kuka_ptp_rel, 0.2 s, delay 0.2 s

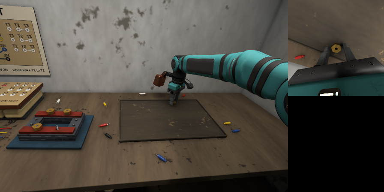R joints -21 22 83 0 75 -33, 820 284 27, 0 -1 -100, -81 59 0, 44. Camera 53 405 465, 87 6 -48, 11 -99 7

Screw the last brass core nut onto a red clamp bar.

PTP_REL {A1 -0.03, A2 0.01, A3 0.02, A4 -0.04, A5 0.06, A6 0.03}
GRIP(4.2)
